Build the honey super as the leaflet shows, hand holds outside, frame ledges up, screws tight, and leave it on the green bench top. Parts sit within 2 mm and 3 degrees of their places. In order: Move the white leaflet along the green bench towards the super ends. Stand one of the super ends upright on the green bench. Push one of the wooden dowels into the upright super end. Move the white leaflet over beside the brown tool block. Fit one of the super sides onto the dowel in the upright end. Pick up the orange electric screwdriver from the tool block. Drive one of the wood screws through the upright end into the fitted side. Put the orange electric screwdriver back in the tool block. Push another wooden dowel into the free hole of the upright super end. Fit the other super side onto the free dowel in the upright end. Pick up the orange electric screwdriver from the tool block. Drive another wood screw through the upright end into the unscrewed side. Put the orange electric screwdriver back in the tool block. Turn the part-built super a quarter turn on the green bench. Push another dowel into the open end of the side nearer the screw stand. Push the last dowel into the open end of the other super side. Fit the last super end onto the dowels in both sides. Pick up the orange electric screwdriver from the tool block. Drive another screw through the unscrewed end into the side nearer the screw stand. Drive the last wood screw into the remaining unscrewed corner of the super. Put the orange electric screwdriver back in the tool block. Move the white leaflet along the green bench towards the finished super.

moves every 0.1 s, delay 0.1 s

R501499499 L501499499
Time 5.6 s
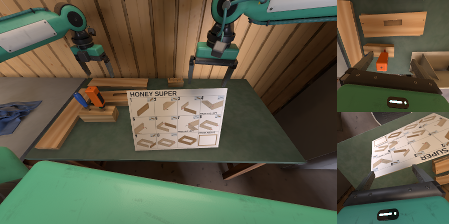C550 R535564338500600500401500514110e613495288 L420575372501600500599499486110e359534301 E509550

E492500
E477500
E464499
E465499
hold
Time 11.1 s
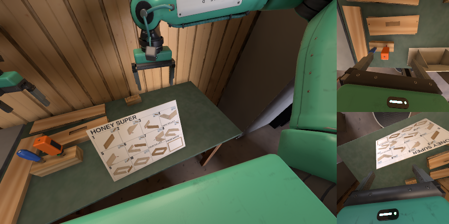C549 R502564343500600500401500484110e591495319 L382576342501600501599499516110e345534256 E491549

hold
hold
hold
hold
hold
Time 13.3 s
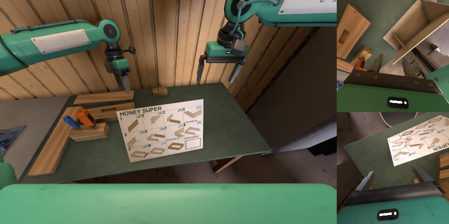C550 R543564342500600500400500499110e623501294 L455583353506595471568475431056e379533313 E500550

L540505495495516493500e529510522
L540504495495516492500e531510522
L540505495495516492500e531510520
L540504495495515492500
L540504495495515492500
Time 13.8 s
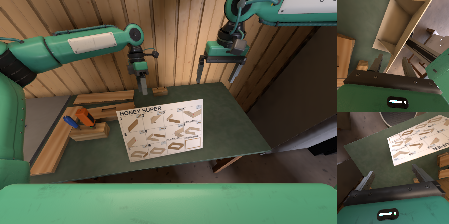C550 R543564342500600500400500499110e623500294 L474585352508591460544461419056e391537322 E500550

L540504495495515491500
L537504496496513491500
L523503497498508494500e520507508
hold
hold
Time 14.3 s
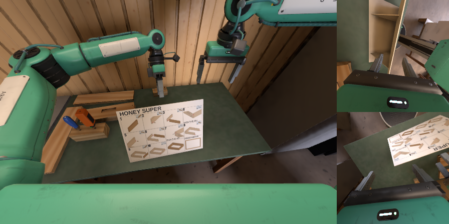C550 R543564342500600500400500499110e622500293 L493588350510587451517450415056e406542329 E500550

hold
hold
hold
hold
hold
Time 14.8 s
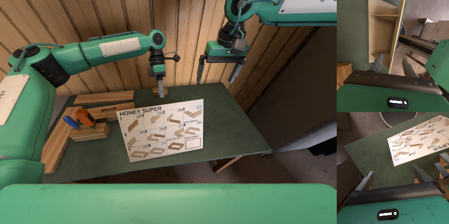C550 R543563342500600500400500499110e623500294 L493588350510587451518450415056e406542329 E500550

hold
hold
hold
R499498498 L499498498
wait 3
L501509492
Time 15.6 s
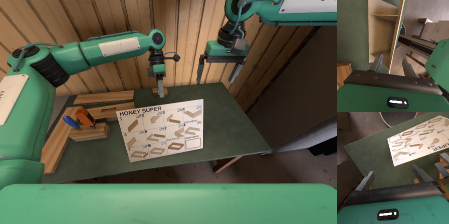C550 R543563341500600500400500499110e623500294 L492587350510587451518450415056e406542329 E500550

L502519485
L502525482
L502525483
L503525483e497513500
L502523485e498510500
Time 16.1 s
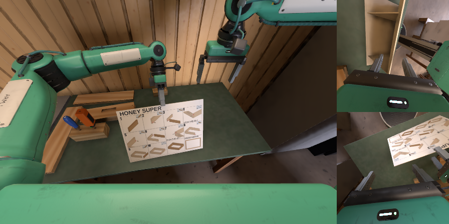C550 R543563341500600500400500499110e623500294 L494597344510587451518450415056e404547329 E500550

L501515490
hold
hold
L500499499500500500460
L500499499500500500460
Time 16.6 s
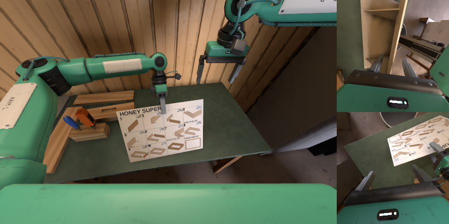C550 R543563341500600500400500499110e623500294 L494604340510587451518450415056e403550329 E500550

L499499499500500500460
L499499499500500500470
hold
hold
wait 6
L500495499
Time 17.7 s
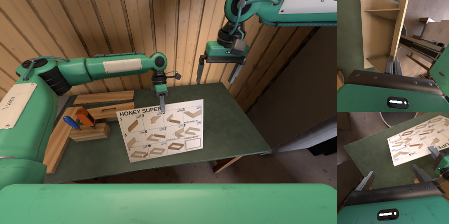C550 R543563341500600500400500499110e623500294 L494604340510587451518450415002e403550329 E500550

L500491499
L500489499
L499490498
L499492499
hold
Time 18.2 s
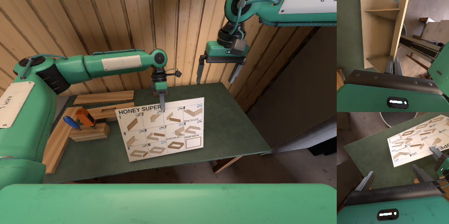C550 R543563341500600500400500499110e623500294 L494600340510587452518451415002e403548329 E500550

hold
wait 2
L499488499500498500500
L497478499500496500500
R499499498 L494478500502490501500e491484495
L491486501504485503500e484486492
